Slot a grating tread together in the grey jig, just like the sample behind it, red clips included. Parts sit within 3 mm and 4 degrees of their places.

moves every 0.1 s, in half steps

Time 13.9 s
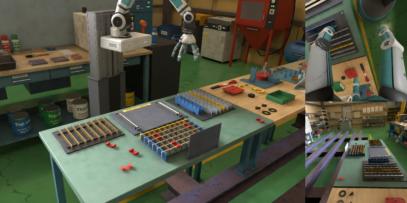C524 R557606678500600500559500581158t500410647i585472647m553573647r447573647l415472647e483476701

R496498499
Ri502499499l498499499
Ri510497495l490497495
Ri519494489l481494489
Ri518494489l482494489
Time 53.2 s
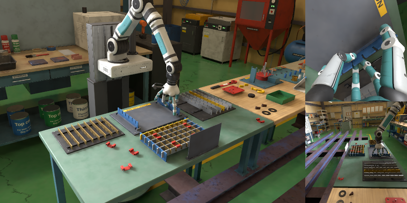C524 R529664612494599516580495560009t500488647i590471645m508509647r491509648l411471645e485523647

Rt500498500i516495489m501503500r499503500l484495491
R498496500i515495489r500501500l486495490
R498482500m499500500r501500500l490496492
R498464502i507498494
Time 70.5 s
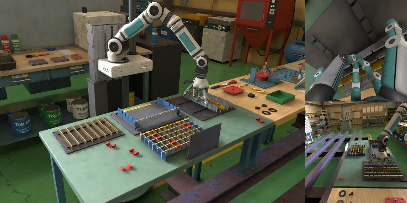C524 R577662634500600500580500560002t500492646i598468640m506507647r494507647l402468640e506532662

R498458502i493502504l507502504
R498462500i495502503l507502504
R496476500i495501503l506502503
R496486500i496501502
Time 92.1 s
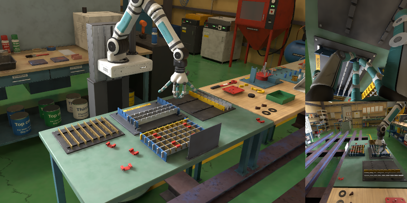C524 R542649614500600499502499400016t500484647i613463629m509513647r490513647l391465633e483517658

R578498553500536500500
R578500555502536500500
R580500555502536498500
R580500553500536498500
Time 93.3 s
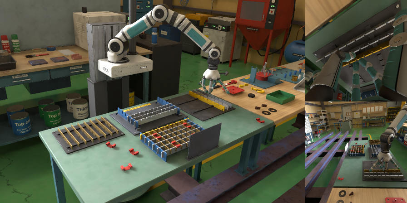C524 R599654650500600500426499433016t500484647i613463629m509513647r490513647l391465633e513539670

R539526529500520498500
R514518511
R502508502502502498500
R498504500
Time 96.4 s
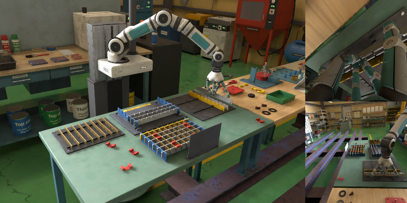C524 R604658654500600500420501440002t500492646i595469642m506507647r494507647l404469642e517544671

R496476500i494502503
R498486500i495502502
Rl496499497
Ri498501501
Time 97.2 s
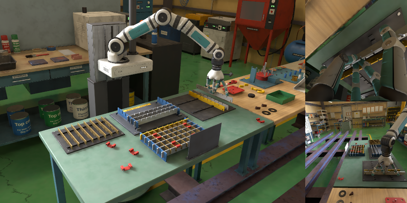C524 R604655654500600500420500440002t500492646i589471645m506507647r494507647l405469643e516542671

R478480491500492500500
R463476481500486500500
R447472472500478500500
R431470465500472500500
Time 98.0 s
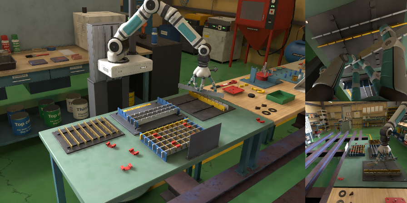C524 R577647639500600500450500413002t500492646i589471645m506507647r494507647l405469643e500525667

R412488451498464502500
R410488453498464502500
R410490453500464500500
R410492451500464500500
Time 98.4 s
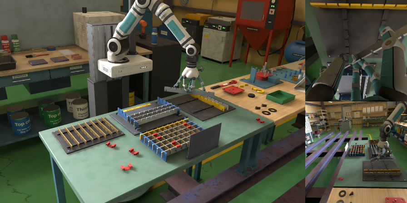C524 R560646630500600500472500404002t500492646i589471645m506507647r494507647l405469643e489518664

R412494451500464502500
R412494453500464502500
R412496453500464502500t500510494r508490492
R412496453498464502500
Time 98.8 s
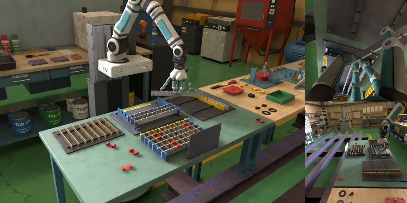C524 R539645618499600500503500400002t500492646i589471645m506507647r494507647l405469643e479514662

R412498453498464502500
R412500451498464500500
R410502451500464500500
R412502451500464502500
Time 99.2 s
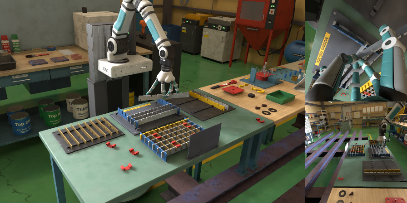C524 R519646607499600499530500405002t500492646i589471645m506507647r494507647l405469643e470511659

R412506453498464502500
R416510455498466502500
R424512461498470502500
R437514468498474502500
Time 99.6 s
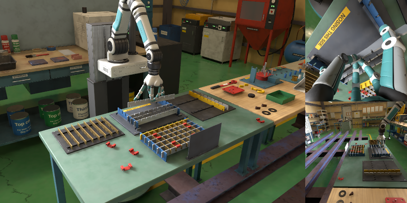C524 R504649599499600499551499414002t500492646i589471645m506507647r494507647l405469643e465511656

R455514476498480500500
R469512483500488500500
R484508493500494500500
R494502498
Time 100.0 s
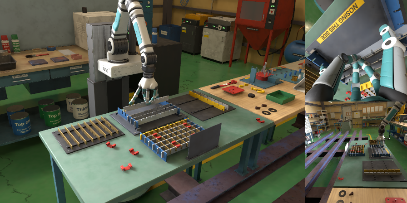C524 R497652594499600498560499420002t500492646i589471645m506507647r494507647l405469643e463512653

R496500500
hold
hold
hold
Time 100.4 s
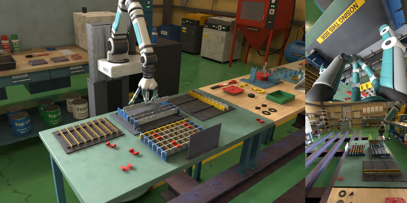C524 R497652594499600498560499420002t500492646i589471645m506507647r494507647l405469643e464512652

hold
R498498502
R498502502
R498504500
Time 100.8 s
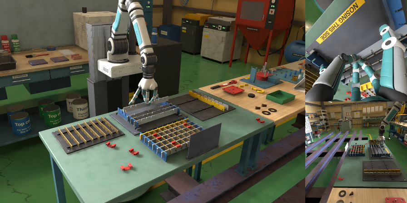C524 R497653595499600498560499420002t500492646i589471645m506507647r494507647l405469643e464512652

R498506500
R498506500500498498500
R498508502
R498508500500500500500
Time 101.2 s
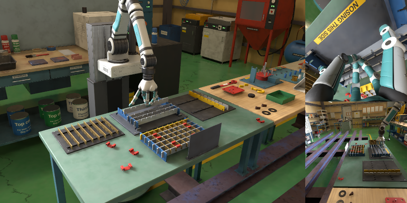C524 R497655594500600498560499420002t500492646i589471645m506507647r494507647l405469643e464513651

R498508500
R498508500
R498506502
R498506502
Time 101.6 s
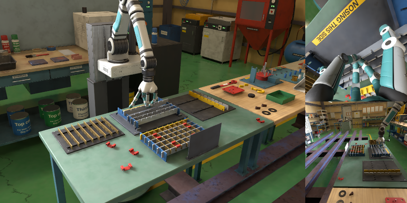C524 R497657594499600498560499420002t500492646i589471645m506507647r494507647l405469643e465514649

R498508500
R498508500
R498508500
R498508502
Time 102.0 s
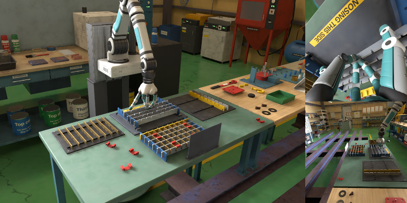C524 R497660594499600498560499420002t500492646i589471645m506507647r494507647l405469643e466515647

R498508502
R496504500r508489492
R498500500
hold
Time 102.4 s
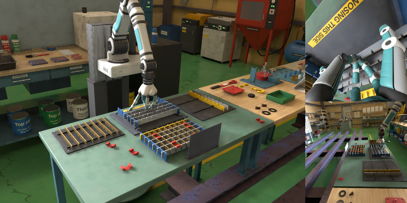C524 R497661594499600498560499420002t500492646i589471645m506507647r494507647l405469643e467515646

R498498502
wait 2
R498498500t500507496m495494495r506491494l496499497
Rt500502499m498498499r502497499l499500499
Rt500499500m500501500r500501500l499500500
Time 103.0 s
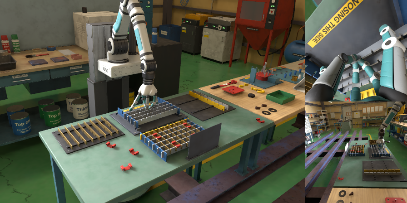C524 R497661594499600498560499420002t500492647i589471645m506507647r494507647l406470644e467516646

hold
Rm500501499r500501499
Rt500499499m500501499r499501499
Rt500497499i504499498m501502499r498502499l496499498
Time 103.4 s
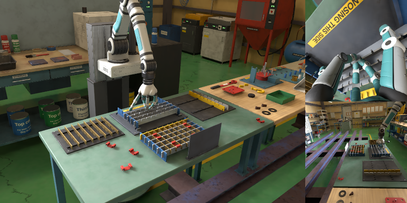C524 R497661594499600498560499420006t500490647i589471645m508509647r493509647l405469643e467515646

Rt500493500i511496494m502504500r497504500l492497494
Rt500495500i513496492l489496492
Ri513496492r499502500l492497494
R498496502i511496492r500501500l488496490
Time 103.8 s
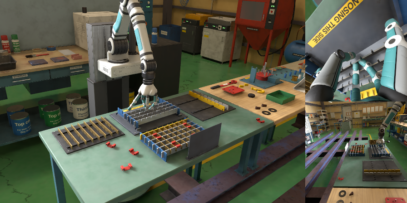C524 R497661594499600498560499420015t500484646i602467638m509512647r490512647l397466638e467515646

R498482502i509497493
R500468502i507498494m500501500
R508462506500504500500l496499496
R521462513502512500500i503499497
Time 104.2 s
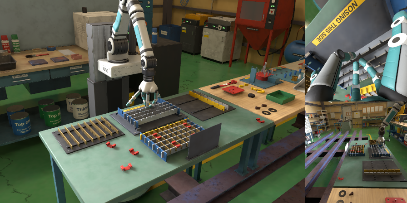C524 R498656595499600498559499419016t500484646i611464631m509513647r491513647l389464631e465513650

R545468526502522500500
R567478537500530500500
R578484543500534500500
R580486545500536498500
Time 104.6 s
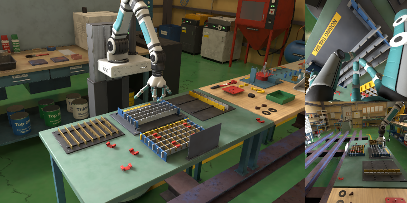C524 R511651602499600498541499409016t500484646i612464629m509513647r491513647l387464629e469512655

R578490547502536498500
R578492545502536498500
R578494545500536498500
R578496545500536498500
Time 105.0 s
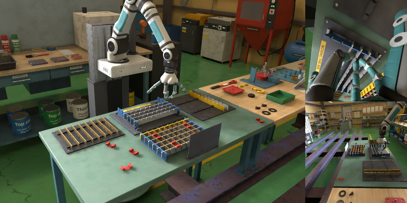C524 R529649612499600499514499401016t500484646i613464629m509513647r491513647l387464629e476513659

R578496545502538498500
R578498543502538498500
R578498543500536498500
R578500545500536498500
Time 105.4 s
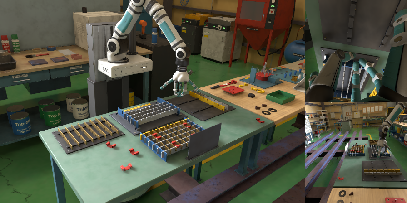C524 R545649621499600499489499401016t500484646i613464629m509513647r491513647l387464629e484516661

R578500545502536498500
R578502543502536498500
R578502543500536498500
R578504545500536498500
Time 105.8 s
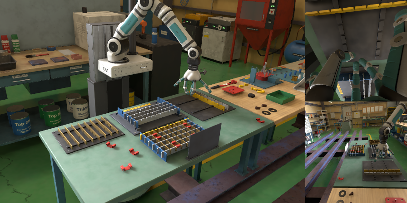C524 R565650631499600500459499409016t500484646i613464629m509513647r491513647l387464629e494522663

R578506545500536498500
R578508545500536498500
R578510545500536498500
R578514543500536498500
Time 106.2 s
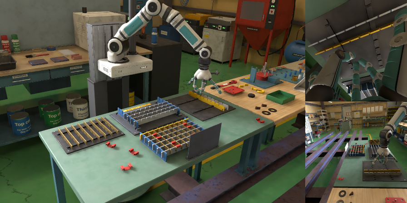C524 R583652641499600499435499424016t500484646i613464629m509513647r491513647l387464629e504529666

R574520541500534498500
R563526538502530498500
R539526525502518498500
R516520509500508498500
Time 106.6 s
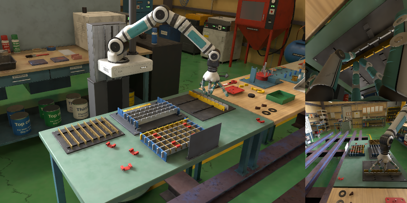C524 R596657649499600500421500438016t500484646i613464629m509513647r491513647l387464629e513539669

R502510502
R498504500
hold
R498500500
